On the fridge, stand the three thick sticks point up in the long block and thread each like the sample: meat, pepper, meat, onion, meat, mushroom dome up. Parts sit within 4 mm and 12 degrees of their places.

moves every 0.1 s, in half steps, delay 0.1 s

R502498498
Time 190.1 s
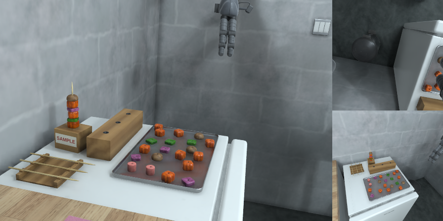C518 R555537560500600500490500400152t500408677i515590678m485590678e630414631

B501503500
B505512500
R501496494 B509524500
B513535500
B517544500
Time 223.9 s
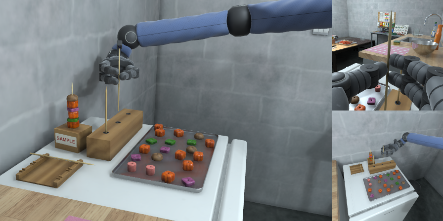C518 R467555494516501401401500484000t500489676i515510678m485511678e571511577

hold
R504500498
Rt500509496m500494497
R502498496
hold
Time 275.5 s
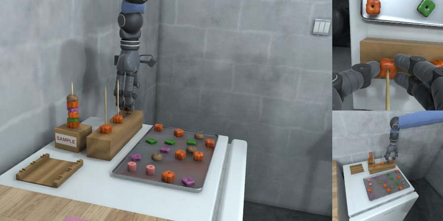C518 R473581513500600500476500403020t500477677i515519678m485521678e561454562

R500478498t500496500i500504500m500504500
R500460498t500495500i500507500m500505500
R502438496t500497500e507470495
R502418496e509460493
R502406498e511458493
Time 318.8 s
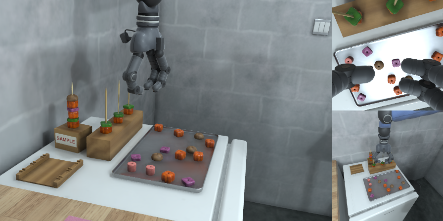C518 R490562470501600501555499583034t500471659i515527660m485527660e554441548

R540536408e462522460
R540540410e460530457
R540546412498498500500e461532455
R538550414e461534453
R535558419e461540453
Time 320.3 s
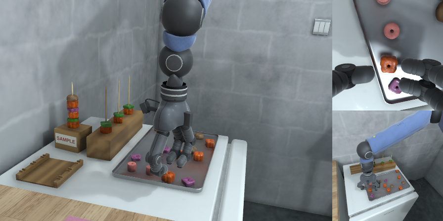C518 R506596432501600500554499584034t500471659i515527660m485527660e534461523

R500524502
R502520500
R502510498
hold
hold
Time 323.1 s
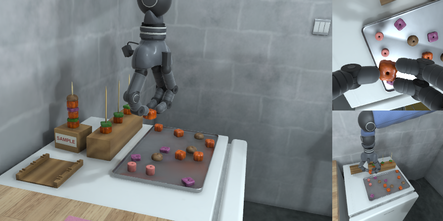C518 R491563444500600500561500579019t500478658i515520660m485519660e544442532

R434448553500512500500e518444486
R430456553500510500500e511466489
R434472551502508502500e501494494
R442488548502506502500e493506493
R454500535502504502500
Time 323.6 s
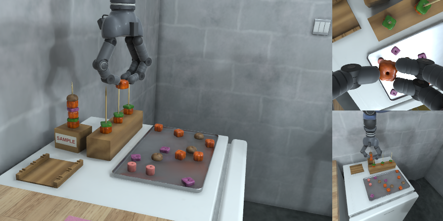C518 R472550459501600500569499573019t500478658i515520660m485519660e548432531

R472504521
R489502509
hold
hold
hold
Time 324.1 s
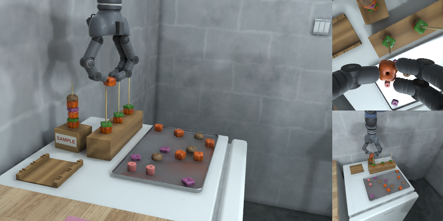C518 R465551465501600500570499571019t500478658i515520660m485519660e547434530

R500498498
R498498502
R496498504
R495498506
R495498506
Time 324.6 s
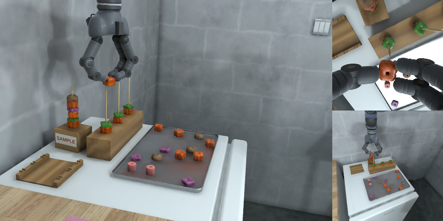C518 R464551466500600500570500571019t500478658i515520660m485519660e547434530

R495498506
R497498506
R497498506
R495498506
R496500504
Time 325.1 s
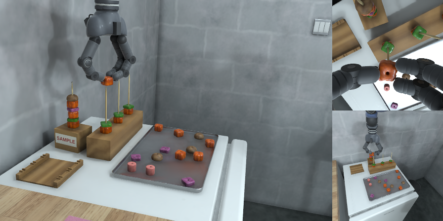C518 R462551468500600500570500571019t500478658i515520660m485519660e547434530

R500504500
R502506498
R502506498t500504499i500495497m500495498
R502508498
R502508498
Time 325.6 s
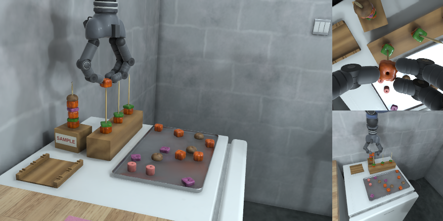C518 R462553469500600500570500571019t500478659i515520660m485519660e546435530

hold
hold
hold
R502506498t500506497i500496499
R502524498
R500546498
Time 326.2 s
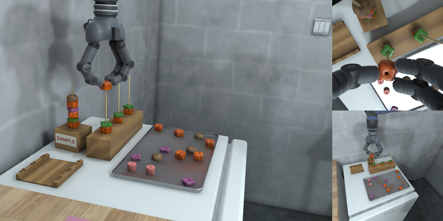C518 R462555469500600500570500571019t500477659i515519660m485518660e546437531

R500562498
R500566498
R502568498500500500500
R502558498
R502544498
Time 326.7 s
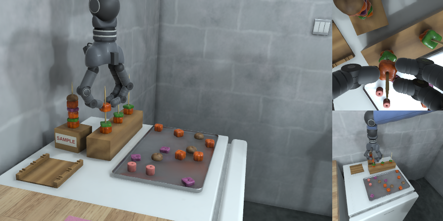C518 R461572469501600500570499571018t500478659i515519660m485519660e542447531

R502524498
R502508498
hold
hold
hold
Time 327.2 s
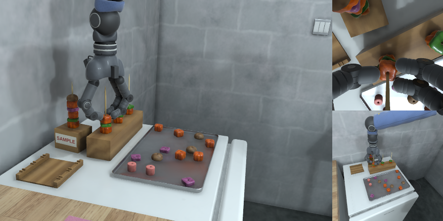C518 R461579469501600500570499571018t500478659i515519661m485519660e541451531

Rt500502499i500498499m500498499
R502498498t500500501i500499500m500499500
R502496498t500498500i500502500m500502500
R502494498t500497500i500503500m500503500
R502480498t500495500i500505500m500505500
R502458498t500494500i500507500m500507500
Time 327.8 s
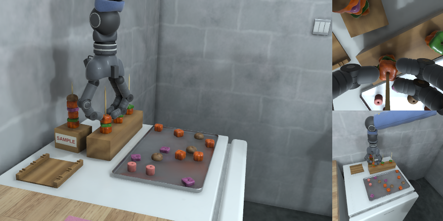C518 R461579469501600500570499571021t500477659i515521661m485520660e541451531

R502432496t500496500
R502418496
R500418498
R502428496e509464489
R511448495e509470493
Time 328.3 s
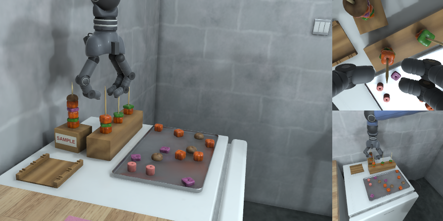C518 R461562469500600500570500571033t500471659i515528661m485527660e544442532

R523470494500498498500i500500499
R545492495500496498500
R565512493500492500500
R581530491500490500500
R592542488500488500500
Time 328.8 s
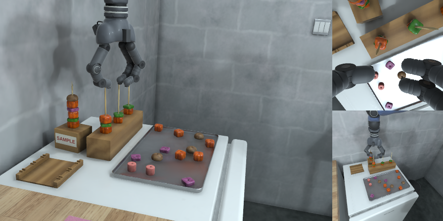C518 R470556468500600500568499574034t500471659i515527660m485527660e549436536

R594550488500486498500e514522538
R590554488500486498500e510524533
R588558490500488498500e507528529
R585562491498488498500e505532527
R583566491498488498500
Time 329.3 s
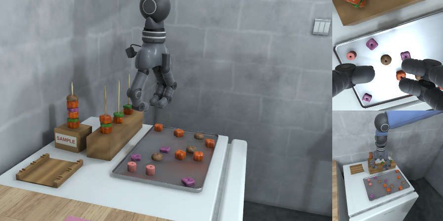C518 R495571466500600501558499581034t500471659i515528660m485527660e552441545

R578566491500490500500
R563568491
R547566493
R529554495
R512538497
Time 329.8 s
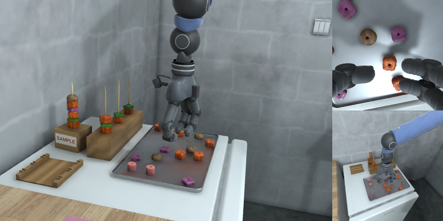C518 R513590464500600501552499585034t500471659i515528660m485527660e551452549

R502518498e496510500
Re500504502
hold
hold
R504508496500494500500
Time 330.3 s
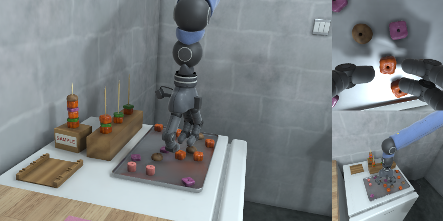C518 R515596464501600501553499585034t500471659i515528660m485527660e550456549

R507520495500490500500
R506526497
R502520498500498500500
R502510498
hold
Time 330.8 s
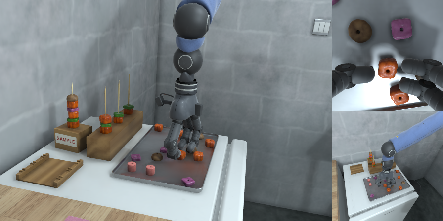C518 R515601464501600500548499587034t500471659i515528660m485527660e548459549

R502498496
hold
Rt500504500i500496500m500496500
Rt500505500i500495500m500495500
Rm500495500
Rt500503500i500495500m500495500
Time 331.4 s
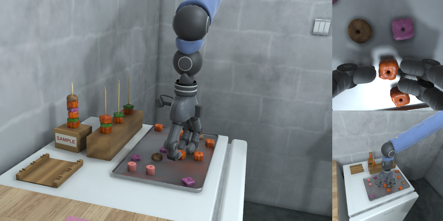C518 R515601463501600500548499588028t500474659i515525660m485524660e548460548

Rt500502500i500495500m500495500
Rt500503500i500495500m500495500
Rt500500499i500500501m500495500
Rt500498500i500501500m500495500
R502498498m500495500
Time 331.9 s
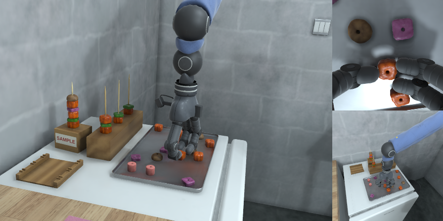C518 R515601463501600500548499588019t500477659i515520660m485517660e548459549

Rt500499500m500495500
Rm500495500
Rm500495500
Rt500502500m500499500
Rt500504499i500498499m500499499
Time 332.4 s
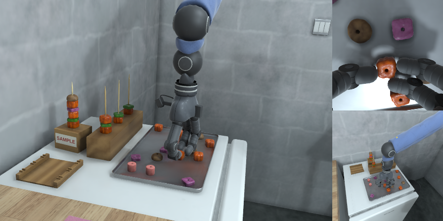C518 R515601464501600500548499588018t500475659i515521660m485510661e548460549

R502496498
R502484498t500504499i500497499m500499499
R500468498
R498446500m500499499e513466506
R494428501i500496499e519454508
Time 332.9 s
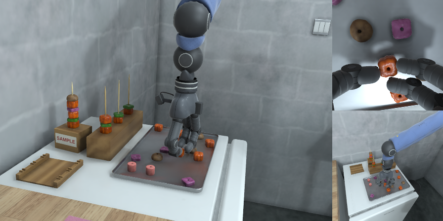C518 R515598464501600500548499588014t500479658i515521660m485509660e549458549

R483414506500504500500t500503499m500498500e525454513
R472410513500508500500e527452511
R462410518500510498500
R453412523502512498500t500504498i500495498m500499499
R445420526502514500500m500499499
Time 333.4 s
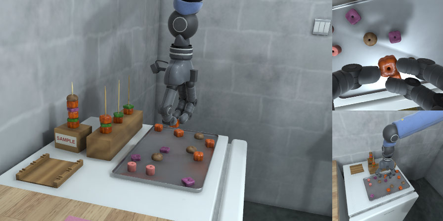C518 R509576467501600500553500585013t500479659i515520660m485508659e556444552

R441424528500514500500t500505498i500494498m500498499
R436430531500514500500e511470495
R432436535502516500500i500493497
R428446536502514500500t500505498i500492497m500498500
R424458536502512500500
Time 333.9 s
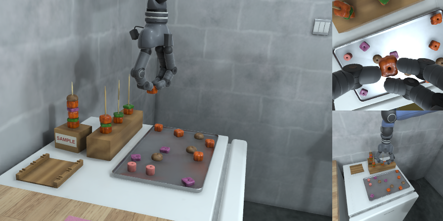C518 R492556476501600500564500577011t500480659i515521661m485506658e560434551

R428472536502510500500
R436486531502508502500
R451498523e486504482
R468504515
R487502507
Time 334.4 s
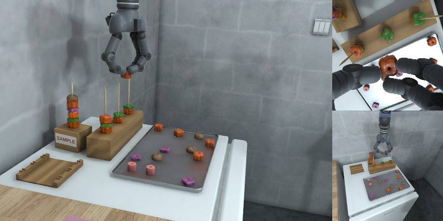C518 R473550486501600500570499571010t500480659i515521661m485504658e557434547

hold
R502496498
hold
hold
R498498500
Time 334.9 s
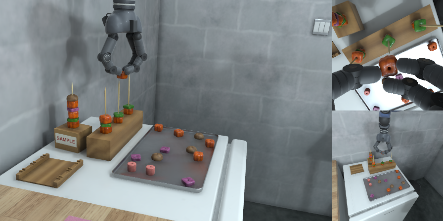C518 R471551487501600500570499571010t500480659i515521661m485504658e557434546

R496498504
R496498504
R496498504
R496500504
R496500504
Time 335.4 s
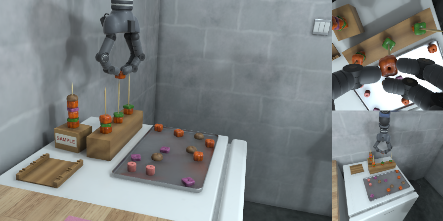C518 R469551488501600500570499571010t500480659i515521661m485504658e556434546

R498500502
R500502500
R500506498
R502508498
R502508498
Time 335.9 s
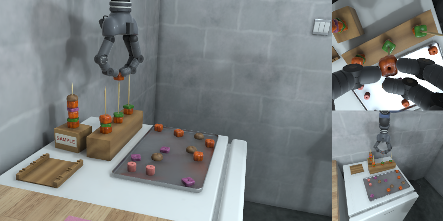C518 R468553489501600500570499571010t500480659i515521661m485504658e556435546

R502506498
hold
hold
Ri500491496
hold
R502500498t500506497i500493497
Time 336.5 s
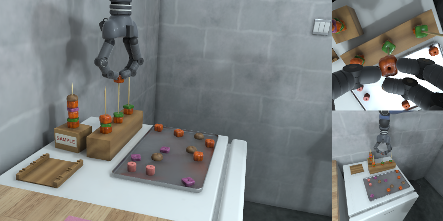C518 R468555489501600500570499571010t500480659i515521661m485504658e555436546

R502516498
R500536498
R498554498
R498564498
R502568500
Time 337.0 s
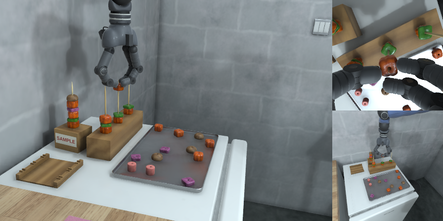C518 R468562489501600500570499571010t500481659i515521661m485504658e553441546

R502564498
R502552498
R502536498500500500500
R502516498
R502502496
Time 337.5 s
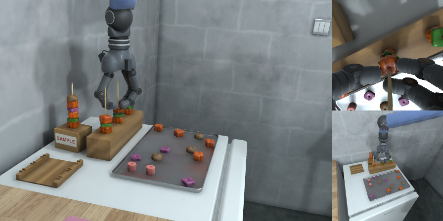C518 R468579490501600501570499571009t500481659i515521661m485504658e549450546

hold
R502500498
Rt500504498i500494498
R502498498t500501499i500498499
Rt500499500i500501500m500501500
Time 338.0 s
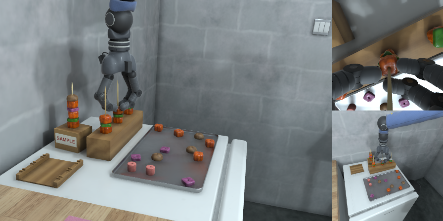C518 R468579489501600501570499571010t500481659i515521661m485504658e550451546

Rt500498500i500502500m500503500
R502494498t500496500i500504500m500504500
R502480498t500495500i500505500m500505500
R500462496t500490500i500510499m500519501
R500440496t500494500i500506500m500519502
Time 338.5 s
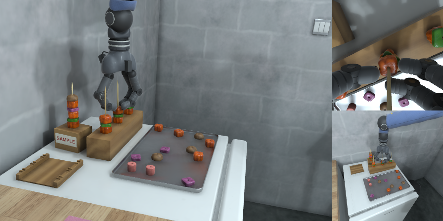C518 R468578490501600500570499571017t500477659i515524661m485508658e550450547

R502422498i500501499
R502414498i500498500e513456493
R502414498e511456489
R506430501500494500500e513466495
R513452508500486498500i500499500m500501500
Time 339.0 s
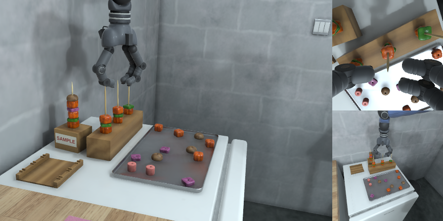C518 R468558490501600500570499571034t500471659i515528660m485526660e554439546

R526478521500482498500
R537500530500478500500
R548526540500468500500
R555544544500460498500
R555558544500460498500
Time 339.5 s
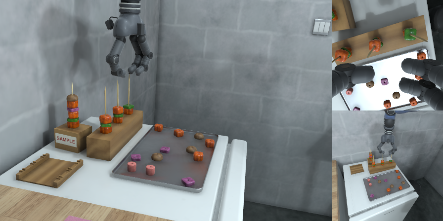C518 R476555497501600500554499584034t500471659i515527660m485527660e562435554

R554564542500464500500
R552570540500476500500e526552555
R550572540500488500500e524568557
R548576538
R543576533
